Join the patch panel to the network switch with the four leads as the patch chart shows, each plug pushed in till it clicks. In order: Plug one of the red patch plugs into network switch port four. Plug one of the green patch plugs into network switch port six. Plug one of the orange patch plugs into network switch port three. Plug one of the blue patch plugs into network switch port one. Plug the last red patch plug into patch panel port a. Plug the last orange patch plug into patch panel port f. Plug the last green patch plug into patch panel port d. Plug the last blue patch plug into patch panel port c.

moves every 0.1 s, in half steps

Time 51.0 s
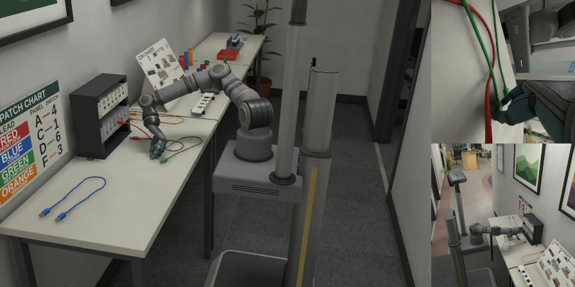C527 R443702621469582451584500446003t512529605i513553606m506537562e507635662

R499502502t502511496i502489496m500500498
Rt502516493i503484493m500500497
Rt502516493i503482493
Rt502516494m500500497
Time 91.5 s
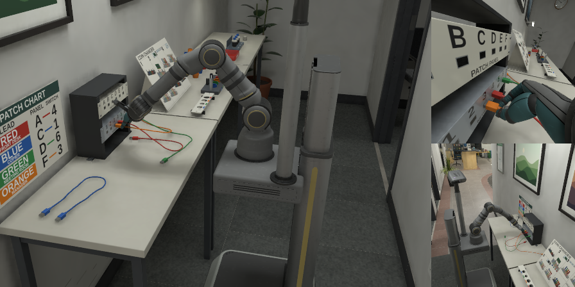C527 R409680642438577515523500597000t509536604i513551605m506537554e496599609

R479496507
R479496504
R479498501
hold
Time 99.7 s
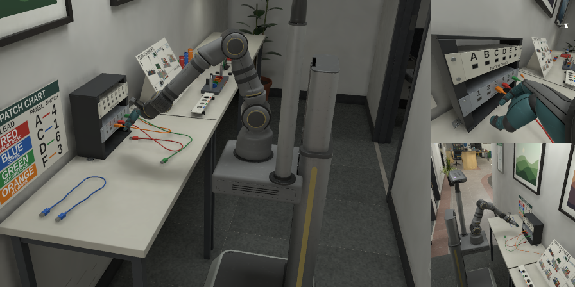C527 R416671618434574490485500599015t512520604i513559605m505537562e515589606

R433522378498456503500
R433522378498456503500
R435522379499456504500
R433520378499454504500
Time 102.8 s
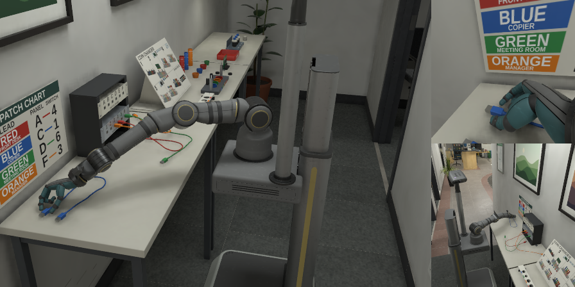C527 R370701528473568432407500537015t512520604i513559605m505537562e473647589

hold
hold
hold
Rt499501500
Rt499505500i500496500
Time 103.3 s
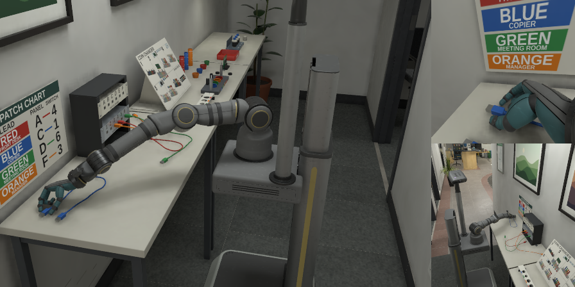C527 R370702528473568432407500537015t513520605i513558605m505537562e473648588

hold
Rt499505500i500496500
Rt499505500i500495500
Rt499505500
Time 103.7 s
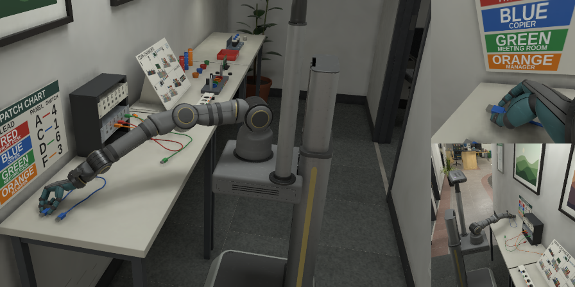C527 R370702528473568432407500537007t514525605i513554605m505537562e473648588

Rt499505500i500495500
Rt499506500i500495500
Rt499502500
Rt500506498i501494498m500500499
Rt500512495i502489495m500500497
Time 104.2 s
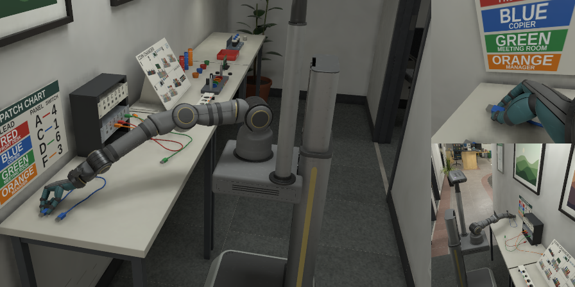C527 R370702528472568432407500537003t514527605i513551606m505537562e473648588

Rt501518493i503484493
R502500501m500500497
Rm500500497
Rt500516495i502486495
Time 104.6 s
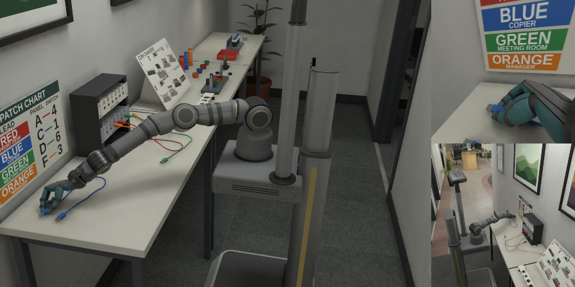C527 R370702528473568432407500537002t514529604i514550605m505537559e473648588

Rt499511497i501491497m500500497
Rt499507498i500494498
Ri500493498m500500498
Rt499508497i501491497m500500498
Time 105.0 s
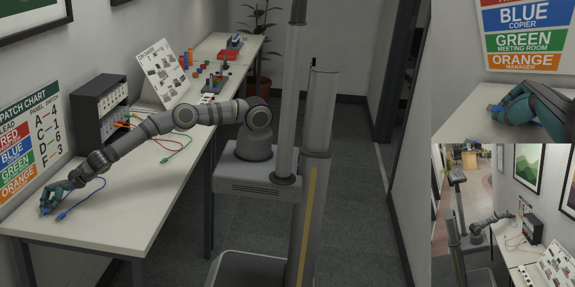C527 R370702528473568432407500537002t514529605i513551605m505537555e473648588

Rt500510497i502490497m500500498
Rt500512496i502488496
Rt500514495i502487495m500501498
Rt500515494i502485494
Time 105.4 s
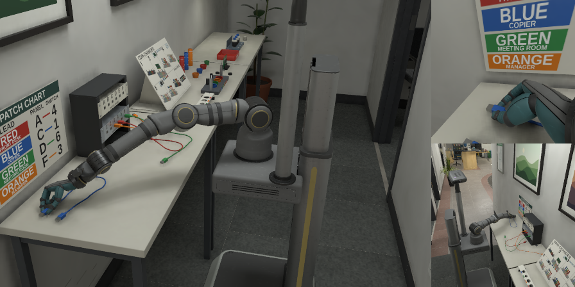C527 R370702528473568432407500537002t514529604i513550605m505538553e473648588

Rt500516494
Ri503485494
Rt501516494
hold
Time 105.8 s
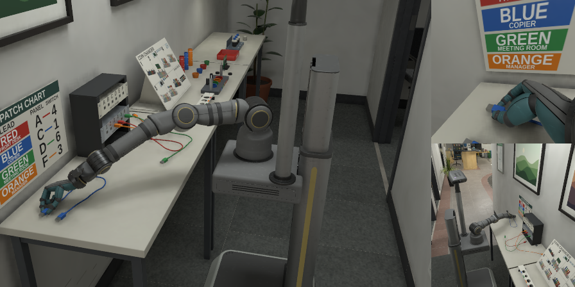C527 R370702528473568432407500537002t514529604i514550605m505538553e473648588

R502478501500502500500t501518493i502483493
R502448501500504500500t500515495i501485495
R511418512500514500500t500509497i501491497
R525406535500528500500
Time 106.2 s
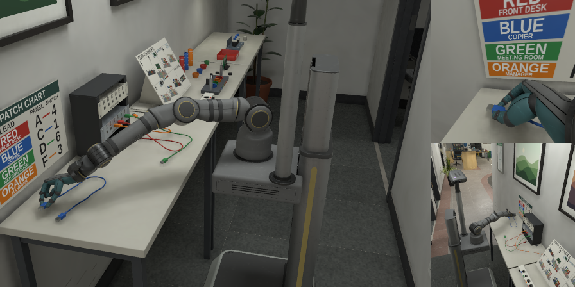C527 R371694528470568433409500541002t513529604i513551605m505538552e474643589

R543420568500540500500
R558442597500544500500t501511497i502488496
R568464617500544500500t501514496i502486495e565374498
R574474622500542500500t501516494i502485494
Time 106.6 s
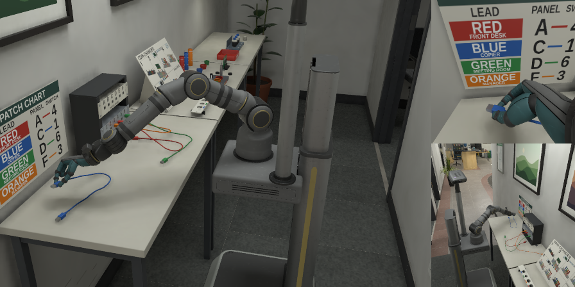C527 R379684544455568442421500562002t513529605i513550605m505538552e482619588

R576480624500542500500t502518493i503483493
R575482621501542498500t502519492i503481492
R575482621501542498500t502519492
R575482618501542498500i502480491
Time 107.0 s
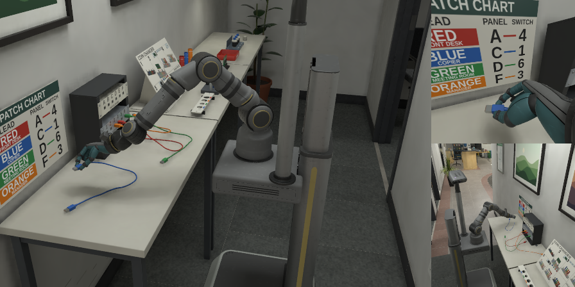C527 R391681564442568454438500579000t512531604i519550606m505538552e492605591

R576482616501540498500t504518493
R573482617501540498500
R573482617501540498500
R573482617501542498500
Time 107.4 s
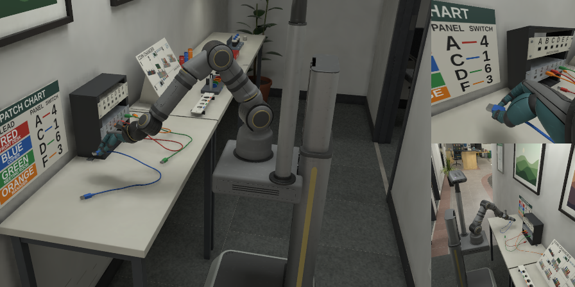C527 R404677584433568469458500591002t514529604i513550605m505538552e501596596

R573482617501542498500
R573482617501542498500
R573482617500542497500
R571482617500542497500
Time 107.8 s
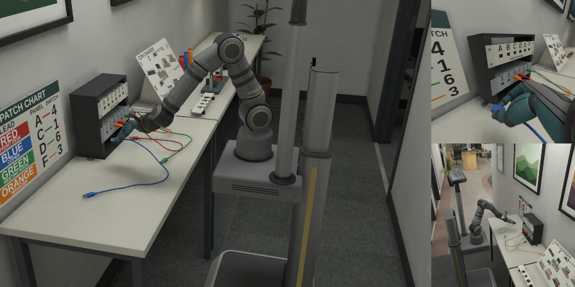C527 R416674604428568486481500598002t515529604i513550605m505538552e510591599

R555486615500544497500
R530492610501546498500
R485506590501546498500
R443518562500542500500t501516494i503485494
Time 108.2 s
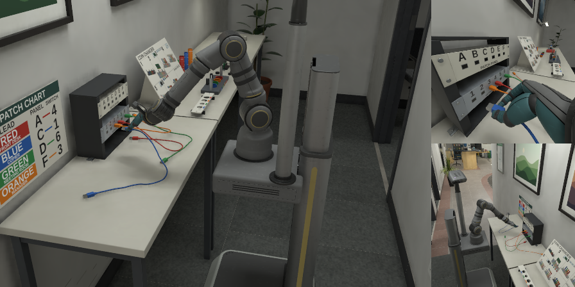C527 R419673622427568505506500600002t515529604i513550605m505538552e512590602

R424532534500534500500t500510497i501491497
R428538520500528500500i501490497
R451532510500518500500t501512496i502488496
R475520506500510500500t501515495i503486495
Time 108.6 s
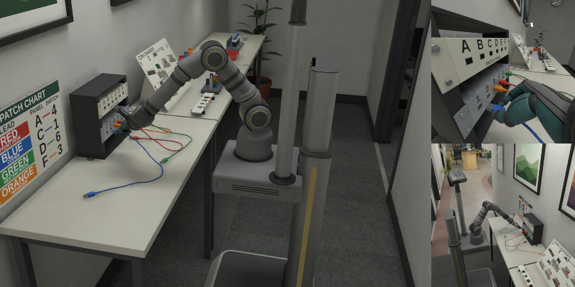C527 R408679625429568516522500598002t515529604i513550605m505538552e498598600

Ri503485494
Rt500509498i501491497
hold
Rt500509497i500491497
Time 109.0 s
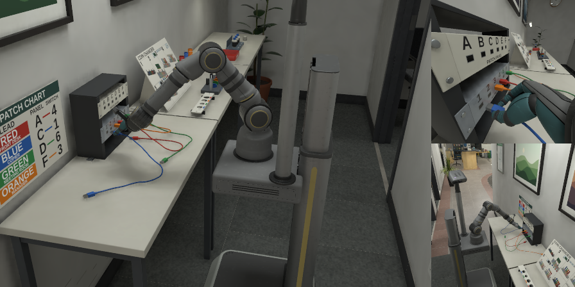C527 R408680626429568516523500597003t515528605i514550605m505538552e496599600

hold
hold
hold
R490498503500498497500
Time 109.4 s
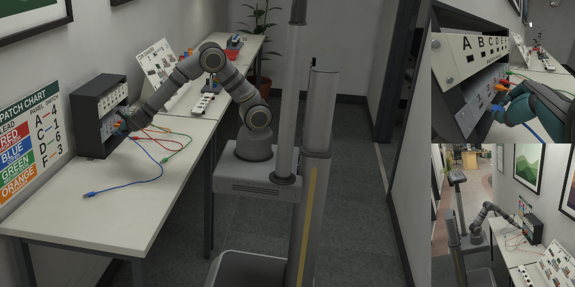C527 R408680625429568516522500597003t515528605i513550605m505538552e496599600

R483500505499498494500
R478500505499498494500
R481500505498498496500
R482500504
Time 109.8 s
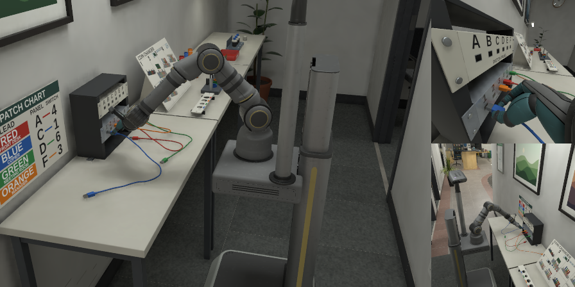C527 R405680626431570515521500598003t515528605i513550605m505538552e495600601

R483500505
hold
hold
Rt502511496i502489496
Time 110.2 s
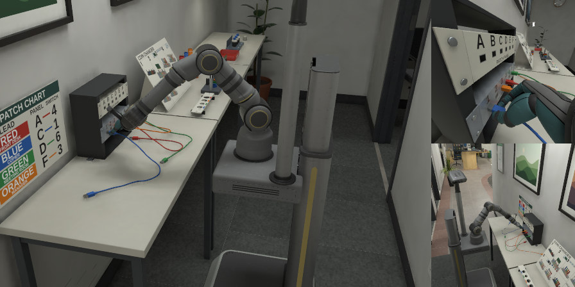C527 R403680626431571515521500598003t514529605i513550605m505538552e494601601

Rt502514495i502487495
Rt502515495i503485495
Rt502517494i503484494
Rt502519493i503482493
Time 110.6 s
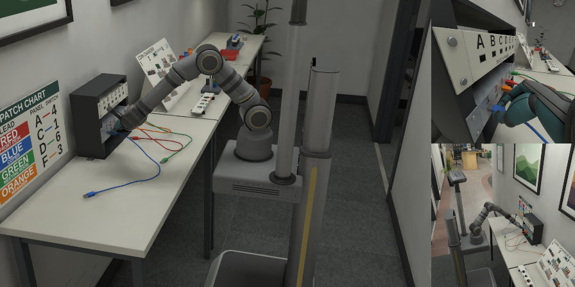C527 R403680626431571515521500598002t514529604i514550605m505538552e494601601

Rt503520492i503480491
hold
Rt503523490i504478489
R494500501t504529486i506472485
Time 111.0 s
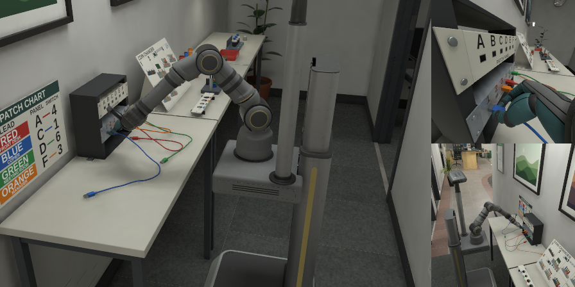C527 R403680626431571515521500598002t514529604i514550605m505538552e494601601

R490500500t504530485i506472484
R487500500
R486500499
R486502499
